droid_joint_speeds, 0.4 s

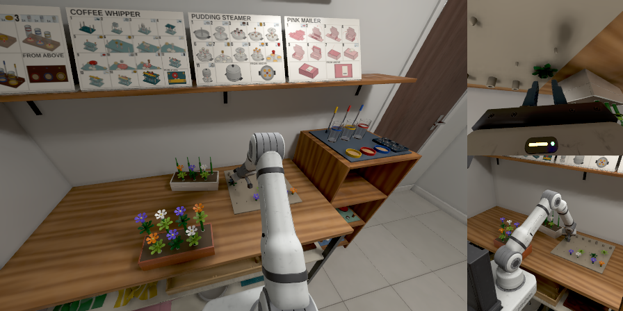R joints 9 50 94 79 22 -110, 754 -29 59, 54 29 -79, -48 88 -1, 26. Torso joints 536. Base. Camera 10 131 765, 81 -18 -56, -21 -98 0

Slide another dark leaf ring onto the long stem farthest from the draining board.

[-0.01, 0.06, -0.05, 0.03, -0.01, -0.03, 0.76, 0.000, 0.000, 0.000, 0.000]
